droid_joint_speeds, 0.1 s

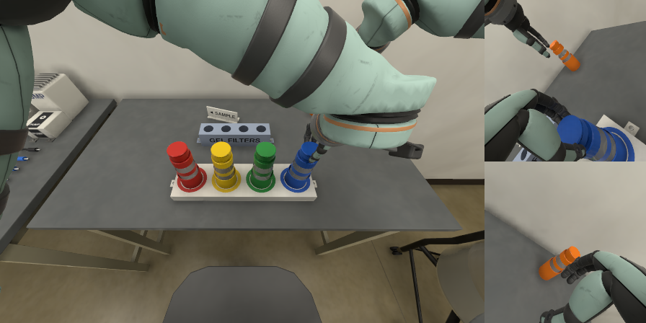R joints 128 72 -105 99 -122 83 -129, 593 -249 210, 0 0 -100, 94 -34 0, 53, tips 13 7 105, 18 72 105, 4 72 105. L joints 143 18 -97 98 -112 77 -98, 406 -157 165, 0 0 -100, -99 17 0, 36, tips 12 -14 104, 18 -63 105, 3 -63 105. Torso joints 192. Base. Head 0 43. Camera 172 -1 441, 59 0 -81, 0 -100 0

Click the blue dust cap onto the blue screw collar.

[-0.01, 0.00, 0.00, -0.02, 0.01, -0.01, -0.01, 0.34, 0.000, 0.000, 0.000, 0.000, 0.000, 0.000, 0.000, 0.000, 0.000, -0.04, -0.04, -0.03, 0.00, -0.05, -0.03, 0.06, 0.74, 0.000, 0.000, 0.000, 0.000, 0.000, 0.000, 0.000, 0.000, 0.000, -0.001, 0.000, 0.000, 0.00, 0.00, 0.00]
